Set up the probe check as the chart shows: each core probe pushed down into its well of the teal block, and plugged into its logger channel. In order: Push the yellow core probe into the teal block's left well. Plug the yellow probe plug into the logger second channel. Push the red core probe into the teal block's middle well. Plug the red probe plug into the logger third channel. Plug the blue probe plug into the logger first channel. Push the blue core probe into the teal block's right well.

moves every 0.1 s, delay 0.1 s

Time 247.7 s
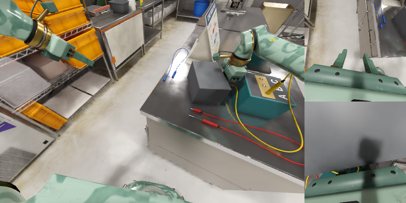C552 R582597349499600500507500600026e602539278 L433560344537581545577500436050e364536268

R499496500
R496491500
R496481500500500501500
R498471499
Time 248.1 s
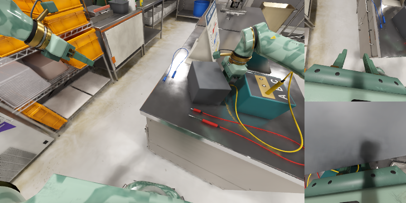C552 R581594349499600500507500600027e601538279 L433560344537581545577500436050e364536268

R500460499
R500452499501500501500
R499446498502501504500
R498442497504502508500
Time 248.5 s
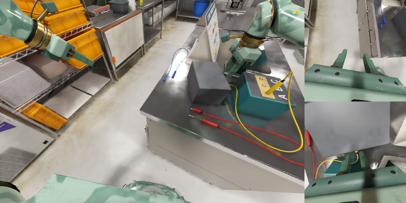C552 R581575349497600502507499600027e601529278 L433560344537581545577500436050e364536268

R495444493506503514500
R492449488509503520500
R489458480511504525500
R487468472511506528500
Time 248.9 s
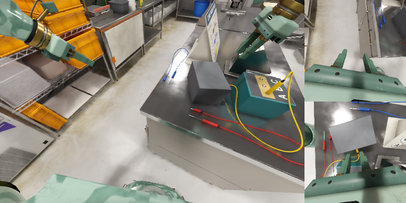C552 R578552345473595514513490599027e607521272 L433560344538581545577500436050e364537268

R485477463509507528500
R483485455507508526500e533537454
R483495448503508520500
R483505444498507512500
